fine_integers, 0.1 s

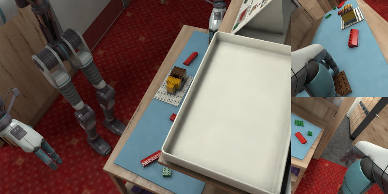R 428 -436 249, 1 1 -100, 100 1 1, 119, tips 21 -14 152, 30 130 154, 6 130 155. L 527 578 29, 0 0 -100, -50 87 0, 45, tips 21 -13 152, 21 -103 153, 9 -54 93. Base. Camera 1048 -470 1096, -44 40 -80, 78 62 -12
42788,-43586,24875,22071,22343,138,11900,2135,-1351,15194,2992,12960,15360,577,13027,15451,52708,57831,2892,8106,-30317,44,4520,2083,-1303,15222,2086,-10309,15319,868,-5417,9282,0,0,0

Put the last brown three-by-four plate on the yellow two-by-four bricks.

42819,-43549,24878,22072,22342,130,11900,2126,-1344,15195,2996,12954,15362,572,13023,15453,52806,57861,2441,8104,-30319,41,4320,2190,-1455,14822,2239,-9961,14720,870,-5416,9272,-6,-8,-1
